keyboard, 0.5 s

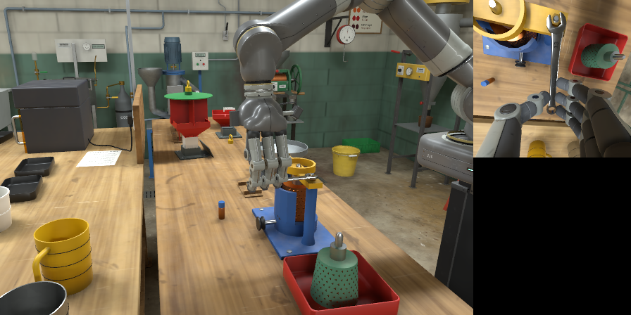R 55 290 758, 5 99 -9, 34 -10 -94, 7, tips 0 -15 175, 30 15 178, 0 15 178, -30 18 178. Camera 486, 0 30 95, 100 0 0

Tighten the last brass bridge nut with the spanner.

> a1 w4 e2 x7 thumb 0 -1 0
